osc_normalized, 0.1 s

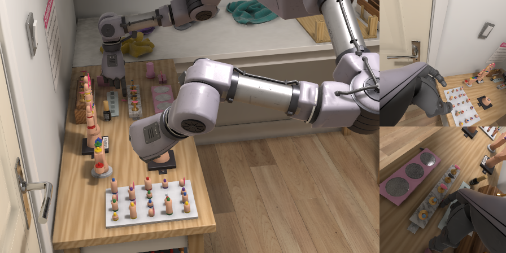R 358 -592 44, -9 -49 -87, 15 85 -50, 52, tips 15 0 124, 25 92 126, 5 44 74, -11 40 66, -27 38 59. L 440 312 310, -29 -67 -69, -96 25 16, 24, tips 15 -20 125, 23 -73 125, 5 -43 74, -11 -40 66, -27 -38 59. Base. Camera 675 1431 949, -24 -85 -47, -96 29 -5

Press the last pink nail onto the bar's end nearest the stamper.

[0.019, 0.022, -0.010, 0.000, 0.000, 0.000, -0.09, 0.000, 0.000, 0.000, 0.000, 0.000, 0.000, 0.000, 0.000, 0.000, 0.000, 0.000, 0.000, 0.000, 0.000, 0.000, 0.000, 0.000, 0.000, 0.000, 0.000, 0.000, 0.51, 0.000, 0.000, 0.000, 0.000, 0.000, 0.000, 0.000, 0.000, 0.000, 0.000, 0.000, 0.000, 0.000, 0.000, 0.000, 0.000, 0.000, 0.000]
